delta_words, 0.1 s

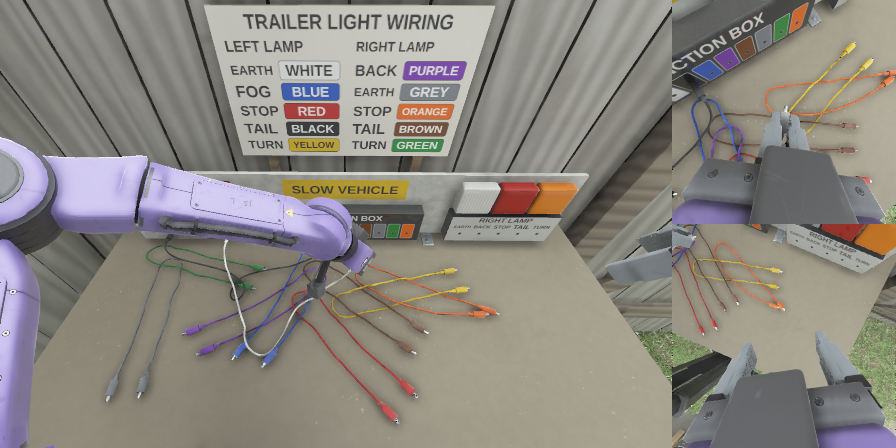R 408 317 241, -20 93 32, 84 0 54, 80. L 52 502 374, 35 86 37, 72 0 -69, 12. Base. Head 0 46. Camera 621, 0 72 69, 100 0 0

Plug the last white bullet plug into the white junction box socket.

R right 0 L left 67 down 21 away 37 ccw 24 close 12 B500500500
